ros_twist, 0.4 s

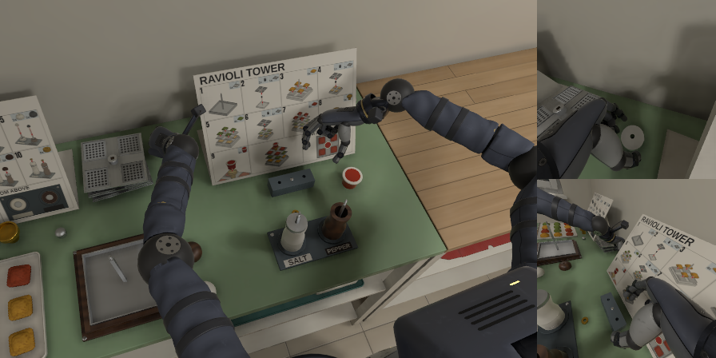R 602 -131 152, -30 35 -89, 76 64 -1, 64, tips 15 7 124, 24 86 125, 7 86 125, -10 40 66, -21 40 60. L 816 190 34, 30 -34 -89, -74 -67 0, 39, tips 14 -9 124, 15 -83 125, 6 -44 74, -10 -40 66, -21 -39 59. Base. Camera 98 266 1015, 46 -24 -85, -35 -93 7

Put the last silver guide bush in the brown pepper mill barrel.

right_twist: {linear: {x: 0.000, y: 0.000, z: 0.000}, angular: {x: 0.00, y: 0.00, z: 0.00}}
right_gripper: {position: 0.064}
right_thumb: {thumb_x: 0.000, thumb_y: 0.000, thumb_z: 0.000}
right_index: {index_x: 0.000, index_y: 0.000, index_z: 0.000}
right_middle: {middle_x: 0.000, middle_y: 0.000, middle_z: 0.000}
right_ring: {ring_x: 0.000, ring_y: 0.000, ring_z: 0.000}
right_little: {little_x: 0.000, little_y: 0.000, little_z: 0.000}
left_twist: {linear: {x: 0.007, y: -0.006, z: -0.039}, angular: {x: 0.00, y: 0.00, z: 0.00}}
left_gripper: {position: 0.039}
left_thumb: {thumb_x: 0.000, thumb_y: 0.000, thumb_z: 0.000}
left_index: {index_x: 0.000, index_y: 0.000, index_z: 0.000}
left_middle: {middle_x: 0.000, middle_y: 0.000, middle_z: 0.000}
left_ring: {ring_x: 0.000, ring_y: 0.000, ring_z: 0.000}
left_little: {little_x: 0.000, little_y: 0.000, little_z: 0.000}
cmd_vel: {linear: {x: 0.000, y: 0.000}, angular: {z: 0.000}}
